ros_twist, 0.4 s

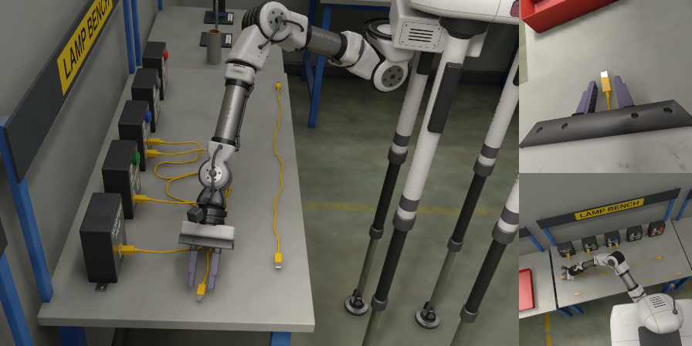R 585 583 26, -2 71 -71, 100 3 0, 31. Base. Camera 406 1341 899, 8 -80 -60, -99 -14 6

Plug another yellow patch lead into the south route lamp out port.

twist: {linear: {x: -0.001, y: 0.000, z: -0.019}, angular: {x: 0.00, y: 0.00, z: 0.00}}
gripper: {position: 0.000}
cmd_vel: {linear: {x: 0.000, y: 0.000}, angular: {z: 0.000}}
